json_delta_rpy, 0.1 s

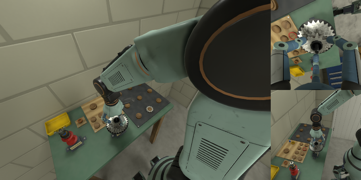R 323 87 145, -1 1 -100, -69 72 1, 59, tips 0 -35 146, 33 19 147, -33 19 147. Base. Camera 40 163 645, 57 -40 -71, -58 -82 0

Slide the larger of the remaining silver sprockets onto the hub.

{"arm": {"grip": 0.47, "thumb": {"thumb_x": 0.0, "thumb_y": -4.4, "thumb_z": 0.0}, "index": {"index_x": 2.2, "index_y": 1.1, "index_z": 0.0}, "middle": {"middle_x": -2.3, "middle_y": 1.2, "middle_z": 0.0}}}
